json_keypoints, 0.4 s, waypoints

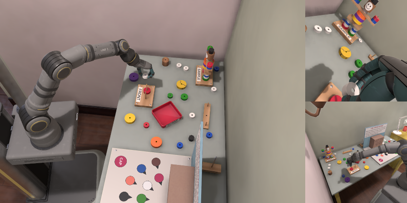R 525 263 881, 0 0 -100, 98 -19 0, 22, tips 13 21 105, 18 56 105, 3 56 105. Base. Camera 497 -635 1961, 4 56 -83, 100 -8 -1
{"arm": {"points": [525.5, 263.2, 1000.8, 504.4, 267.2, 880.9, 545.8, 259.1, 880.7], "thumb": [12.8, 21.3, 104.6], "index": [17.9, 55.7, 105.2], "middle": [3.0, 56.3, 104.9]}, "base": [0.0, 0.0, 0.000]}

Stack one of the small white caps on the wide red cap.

{"arm": {"points": [529.8, 239.3, 998.8, 515.6, 241.0, 878.9, 542.2, 235.5, 878.7], "thumb": [13.5, 27.9, 103.0], "index": [17.6, 51.4, 104.1], "middle": [3.2, 55.1, 104.6]}}
